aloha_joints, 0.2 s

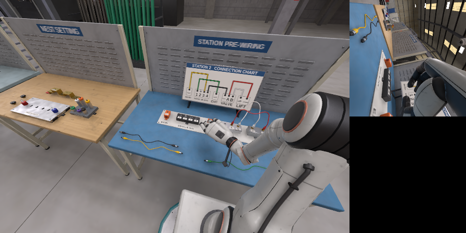R joints 14 20 142 -39 -83 -2, 576 102 131, 78 20 -60, 12 88 46, 14, tips 24 42 154, 25 92 156, 9 62 105, -14 57 94, -30 56 84. Torso joints 572. Base. Camera 18 178 780, 67 19 -72, 27 -96 0
[0.240, 0.356, 2.477, -0.683, -1.444, -0.042, 0.10, 0.024, 0.042, 0.154, 0.025, 0.092, 0.156, 0.009, 0.062, 0.105, -0.014, 0.057, 0.094, -0.030, 0.056, 0.084, 0.572, 0.000, 0.000, 0.000]

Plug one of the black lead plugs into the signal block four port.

[0.245, 0.494, 2.293, -0.981, -1.622, 0.316, 0.10, 0.024, 0.042, 0.154, 0.025, 0.092, 0.156, 0.009, 0.062, 0.105, -0.014, 0.057, 0.094, -0.030, 0.056, 0.084, 0.572, 0.000, 0.000, 0.000]
